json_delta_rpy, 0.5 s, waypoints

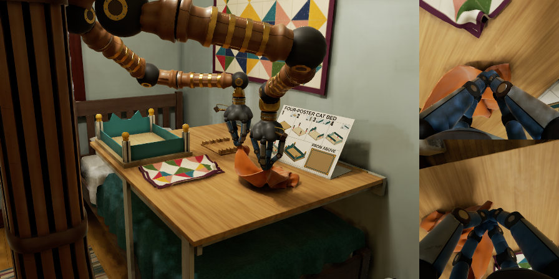R 661 -131 156, 0 0 -100, -57 82 0, 0, tips 0 -9 178, 8 1 180, -4 5 181, -16 1 176. L 752 178 155, 0 0 -100, 17 99 0, 4, tips 0 6 182, 6 -5 182, 1 -17 179, -11 0 181. Base. Camera -214 -1116 645, 51 81 -29, 85 -53 2

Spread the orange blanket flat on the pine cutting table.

{"right": {"position": {"x": -0.2, "y": -0.2, "z": 0.4}, "thumb": {"thumb_x": 0.0, "thumb_y": 24.8, "thumb_z": -17.6}, "index": {"index_x": -38.9, "index_y": -1.2, "index_z": -31.2}, "middle": {"middle_x": 4.3, "middle_y": -40.7, "middle_z": -30.7}, "ring": {"ring_x": 28.8, "ring_y": -1.0, "ring_z": -20.6}}, "left": {"position": {"x": 0.2, "y": 0.3, "z": 0.3}, "rotation": {"roll": 0.1, "pitch": -0.1, "yaw": -0.9}, "grip": 0.00, "thumb": {"thumb_x": 0.0, "thumb_y": -32.3, "thumb_z": -20.2}, "index": {"index_x": -44.1, "index_y": 5.2, "index_z": -31.7}, "middle": {"middle_x": -0.9, "middle_y": 35.7, "middle_z": -25.1}, "ring": {"ring_x": 40.2, "ring_y": -0.1, "ring_z": -31.7}}, "base": {"forward": -0.2, "left": -0.6, "turn_left": 0.0}}
